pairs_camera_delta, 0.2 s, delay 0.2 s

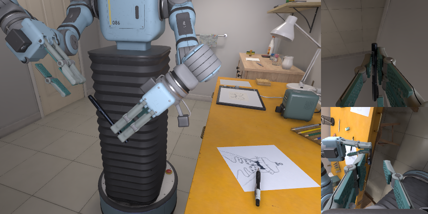R -212 -54 435, 63 77 9, -76 59 28, 34. L -88 53 448, -74 61 26, -19 17 -97, 9. Camera 1130, 2 -92 -39

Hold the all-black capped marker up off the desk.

R: position x=+3 y=+3 z=+2 rotation rx=-0.9 ry=+0.2 rz=-0.5 | L: position x=-12 y=+6 z=-3 rotation rx=+3.1 ry=-1.5 rz=-0.5 grip=-9
